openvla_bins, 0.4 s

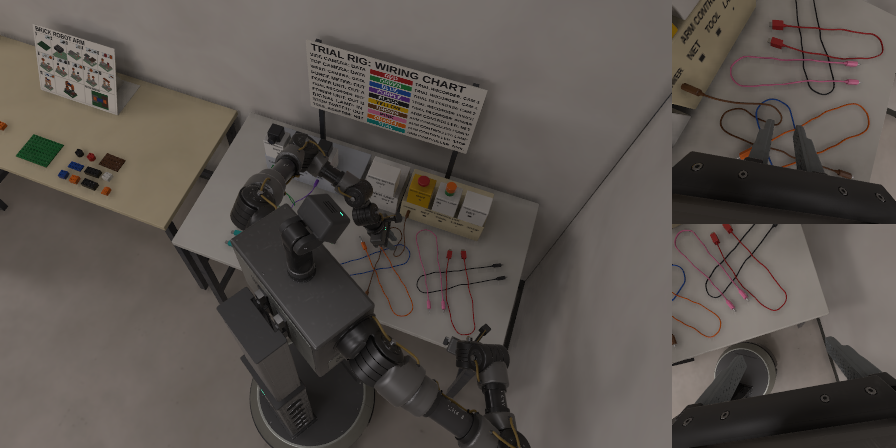R 403 391 1677, 17 15 97, 89 39 -22, 110. L 205 69 1949, 50 49 71, -18 87 -46, 28. Base. Camera 1874, -1 -48 -88

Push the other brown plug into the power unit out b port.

128 128 128 128 128 128 255 117 147 118 129 154 179 64 128 128 128
